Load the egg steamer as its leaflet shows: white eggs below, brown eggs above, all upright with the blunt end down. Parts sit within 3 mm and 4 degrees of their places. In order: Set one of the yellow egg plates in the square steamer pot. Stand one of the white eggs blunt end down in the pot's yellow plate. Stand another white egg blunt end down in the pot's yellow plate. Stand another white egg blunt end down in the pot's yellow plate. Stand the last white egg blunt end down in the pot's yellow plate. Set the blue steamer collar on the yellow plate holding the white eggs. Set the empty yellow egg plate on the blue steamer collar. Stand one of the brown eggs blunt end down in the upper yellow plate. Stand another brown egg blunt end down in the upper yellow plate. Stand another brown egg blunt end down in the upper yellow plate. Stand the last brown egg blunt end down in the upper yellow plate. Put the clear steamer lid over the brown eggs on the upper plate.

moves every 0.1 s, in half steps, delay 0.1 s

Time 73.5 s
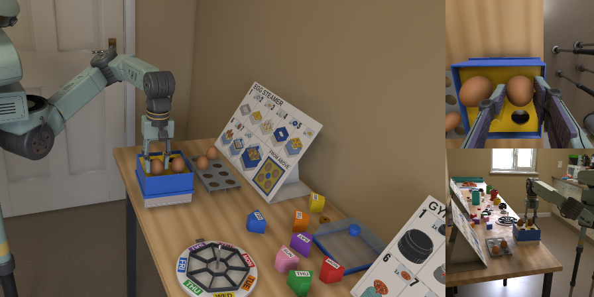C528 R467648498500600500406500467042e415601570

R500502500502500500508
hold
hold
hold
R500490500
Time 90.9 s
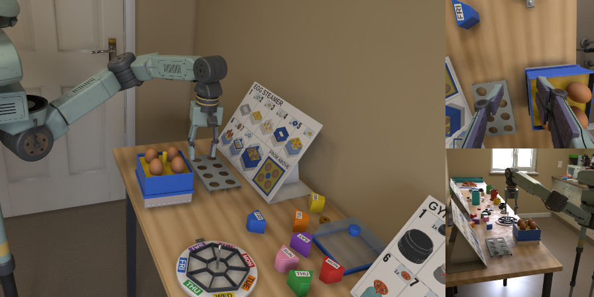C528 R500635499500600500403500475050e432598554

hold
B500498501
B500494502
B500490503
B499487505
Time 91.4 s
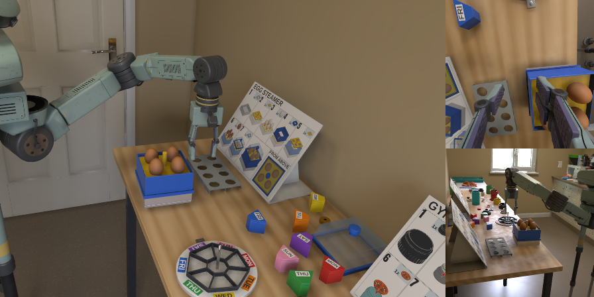C528 R500635498500600500403500475050e433598554

B499484506
B499481507
B499478508
B499475510
B499472511
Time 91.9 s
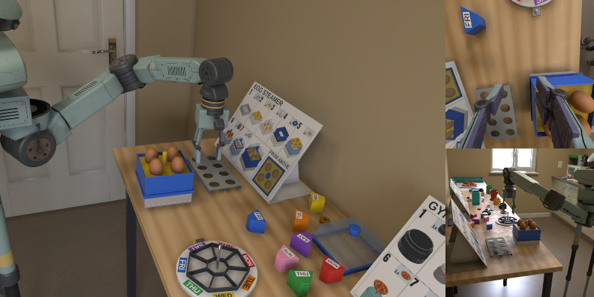C528 R505635494500600500404500472050e436598548

B499468512
B499466512
B498464513
B498462514
B498460515
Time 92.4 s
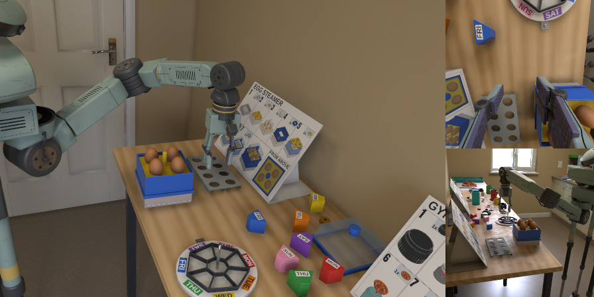C528 R513635487500600500405500468050e442598537

B499459516
B499456517
B499456517
B498455517
B498453517
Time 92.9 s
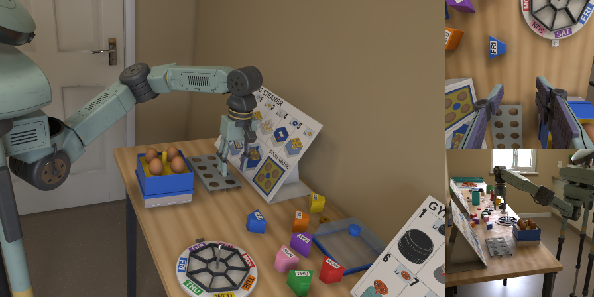C528 R524635480500600500407500462050e450598525

B498452517
B499452518
B499453518
B498452518
B498452518
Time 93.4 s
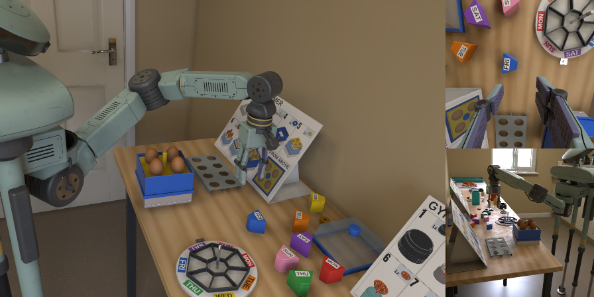C528 R537635472500600500410500456050e460598512

B498454517
B499455517
B499457516
B499458516
B498459516
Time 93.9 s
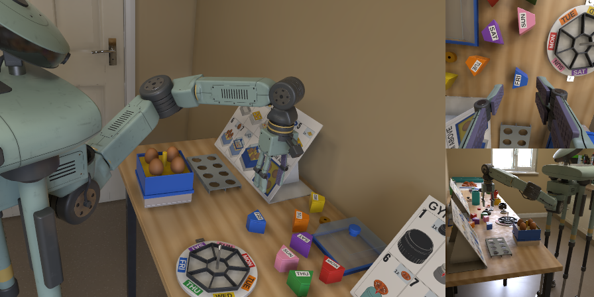C528 R549635465500600500413500451050e469598501

B498462514
B498463513
B499466513
B499468512
B499471511
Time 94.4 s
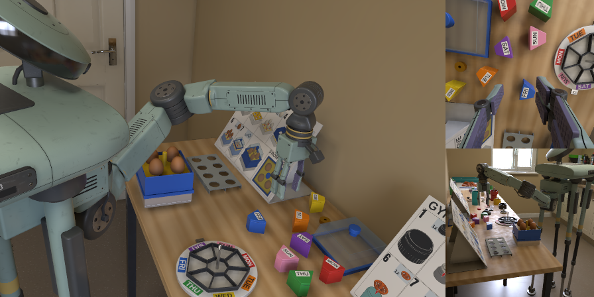C528 R559635460500600500415500447050e478598492

B499474510
B499476509
B499479508
B499483506
B499487505
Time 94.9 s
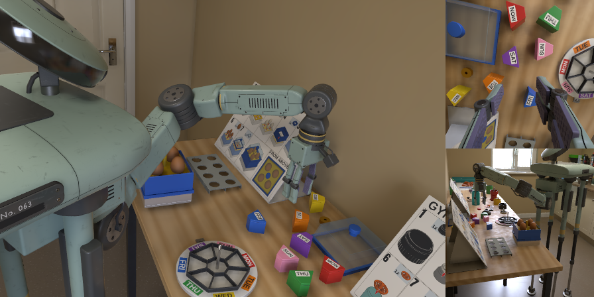C528 R565635457500600500417500444050e482598488

B500490504
B500493503
hold
hold
hold
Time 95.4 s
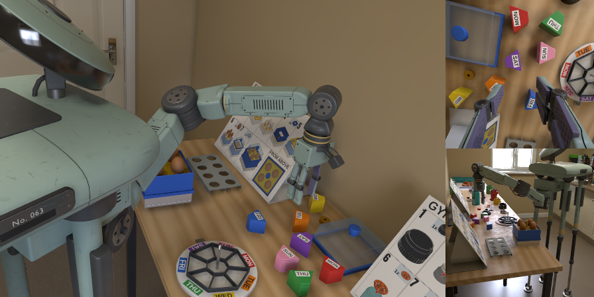C528 R567635456500600500418500443050e484598486

hold
hold
R518500500
R538500499
R564500498
R583502497
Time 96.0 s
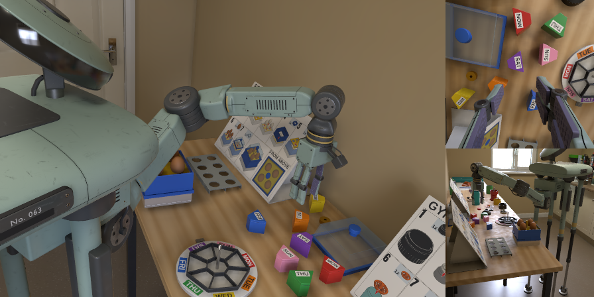C528 R572635456500600500418500443050e491598482

R597504498
R602510499
R600526499
R593546498
R576562499
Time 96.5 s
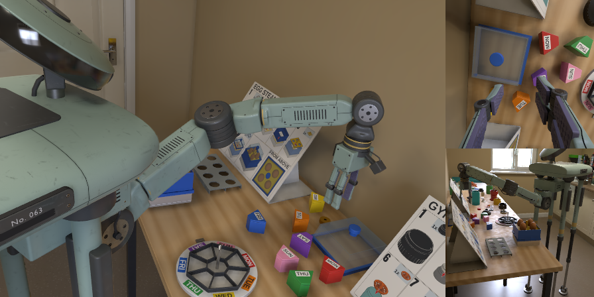C528 R597638456499600499418499443050e513603466

R558568499
R538560499
R522544500
R508522501
hold
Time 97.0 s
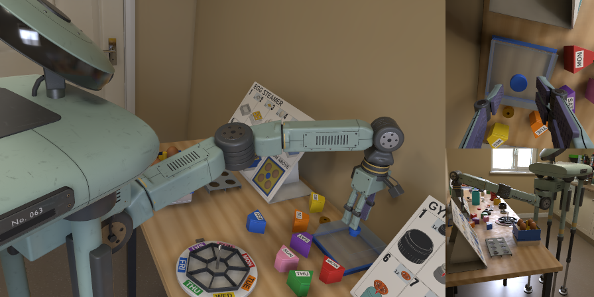C528 R608652456500600500418500443050e520610461

hold
hold
R500512500500500500494
R500522500
R500528500
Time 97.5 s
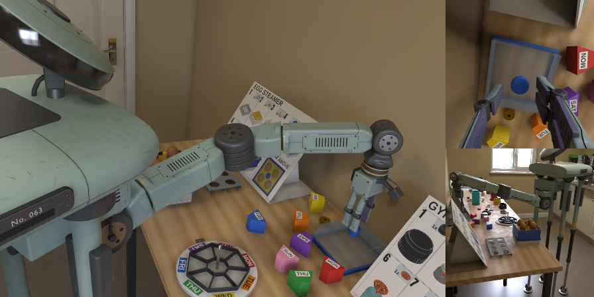C528 R608654456500600500418500443048e519611463

R500526500
R500524500
R500518500
hold
hold
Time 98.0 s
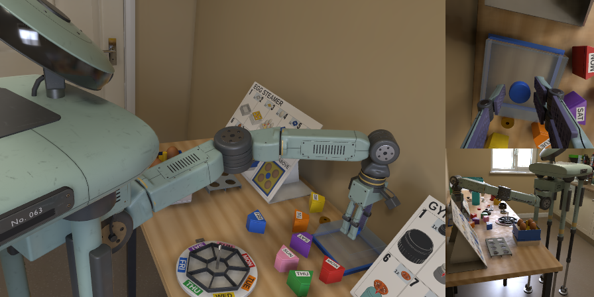C528 R608660456500600500418500443044e519614464

hold
R500500500500500500481
hold
hold
hold
hold
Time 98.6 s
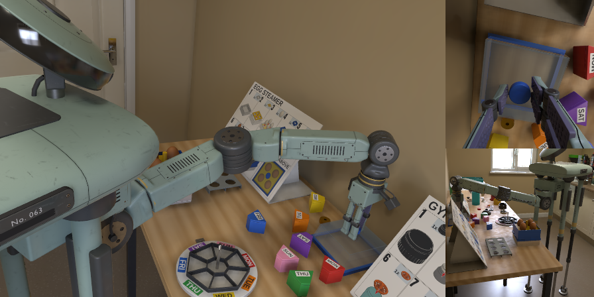C528 R608660456500600500418500443031e519614464

hold
hold
R500500500500500500493
R500490500
R500474500
R500446500
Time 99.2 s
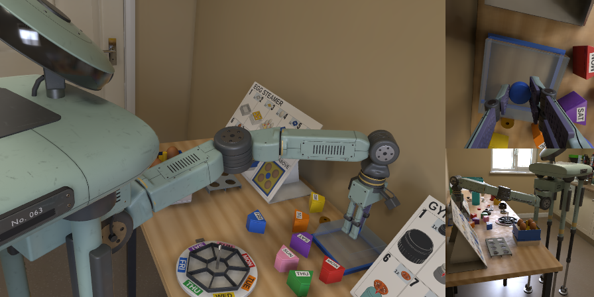C528 R608658456500600500418500443030e519613463

R500418500502500500504
R496398502
R486390503
R467392513500502500500
R446406521
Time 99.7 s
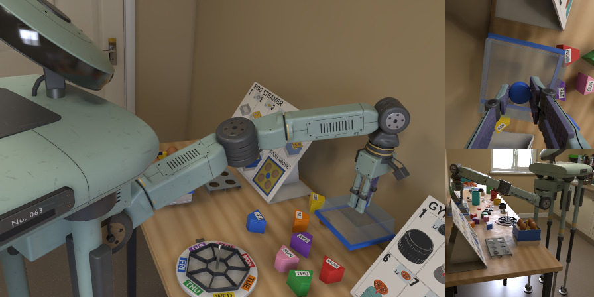C528 R605633457500600501417500444030e519602456

R425422532
R411446536
R398464541
R392480545
R394490543498502502500
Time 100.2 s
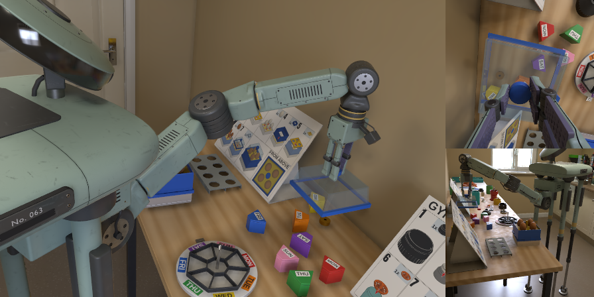C528 R581620466501600501417501444030e498593474

R394496543
R390500543
R390500545
R390500545
R392500545
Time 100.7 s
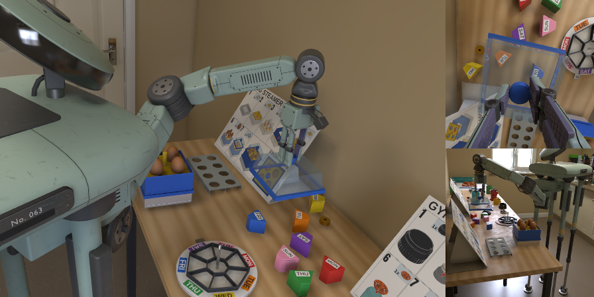C528 R553619477501600501417501445030e470592488

R392502545498502502500
R392502543
R392500543
R392500543
R392500545e398516501
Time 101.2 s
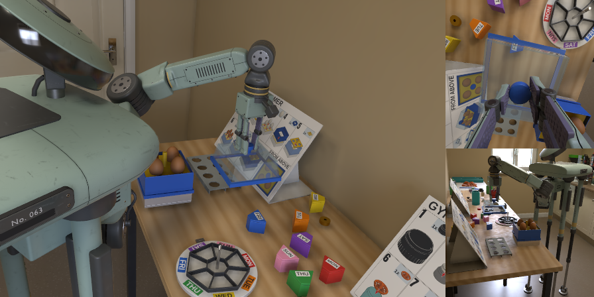C528 R525619488500600500416500446030e443597493

R394500543e391498484
R390500545500502500500e391500479
R392500545e400510477
R394500545e403502465
R394500543e407496458
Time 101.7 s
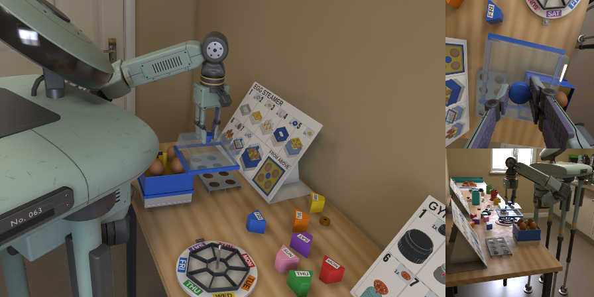C528 R497619499501600500416501446030e416598487

R396500539e414490450
R398502539e424500455
R417502535e442510469
R437504527e460508476
R465504515e476496480
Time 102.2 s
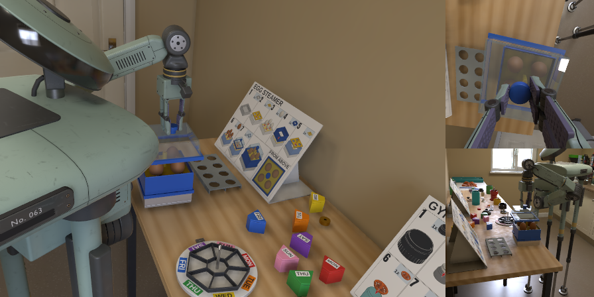C528 R475620507501600500416501446030e400598478

R483502507e489492487
hold
R502500500
hold
hold
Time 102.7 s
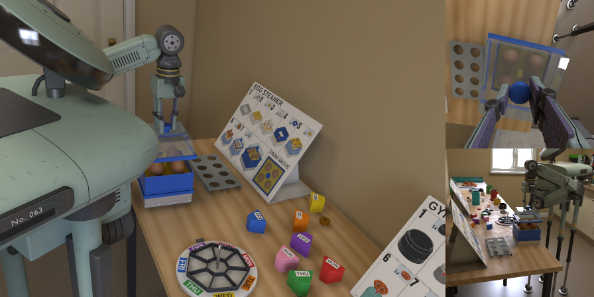C528 R472621508500600500416500446030e397598475

R500516500
R500534500
R500548500
R500550498
R500542498
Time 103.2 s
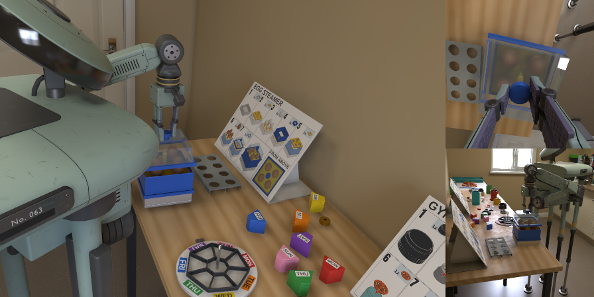C528 R472629508500600500416500446030e394602476

R500528500
R500518500
R500514500
R500510500
hold
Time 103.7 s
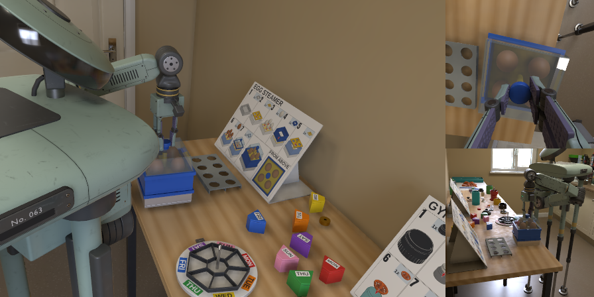C528 R472635508500600500416500446030e393605476

hold
R500500500500500500530
hold
hold
hold
hold
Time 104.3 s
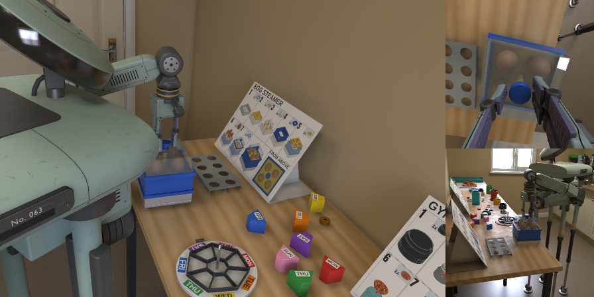C528 R472635508500600500416500446048e393605476

hold
hold
hold
R500492500
R500476500
R502454496
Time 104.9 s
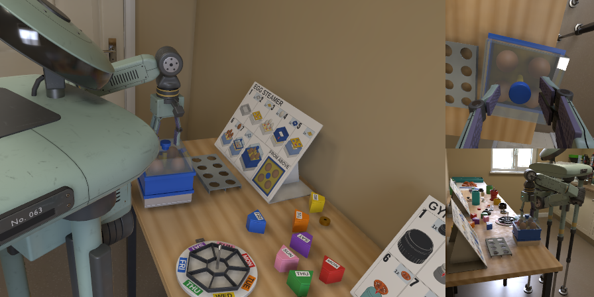C528 R472634508500600500416500446060e394604476

R507436491
R516434475
R532446455e525454492
R546464438e528468502
R550478430e531478509
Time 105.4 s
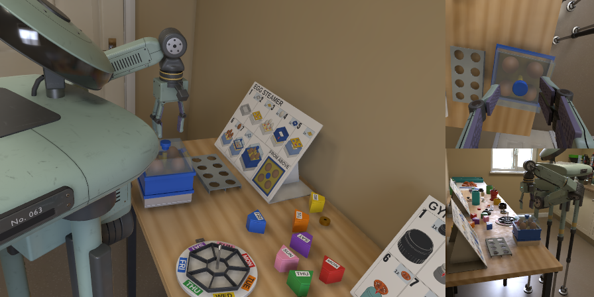C528 R476619502500600500416500446060e399595476

R550488430e531480509
R550494430e535486513
R544496438500500500500e533488513
R532498453
R521500472
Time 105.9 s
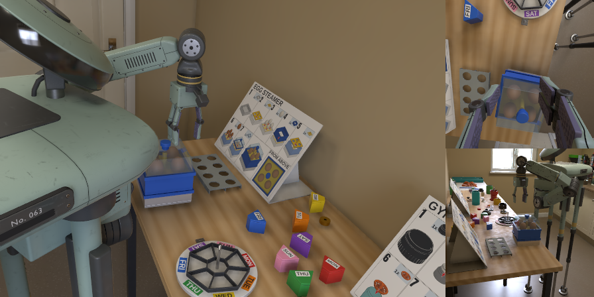C528 R489617485499600501416500446060e407591478

hold
R502500498
hold
hold
hold
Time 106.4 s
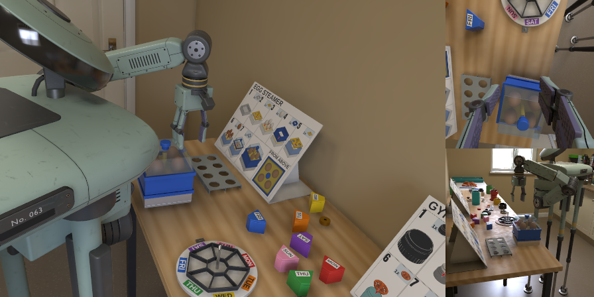C528 R491617482500600501416500446060e408590478

hold
hold
hold
hold
hold
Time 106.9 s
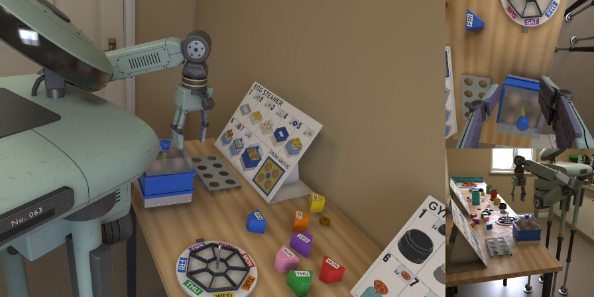C528 R491617482500600501416500446060e408590478

hold
hold
hold
hold
hold
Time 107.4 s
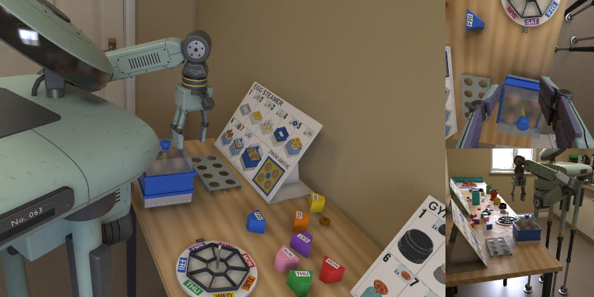C528 R491617482500600501416500446060e408590478

done
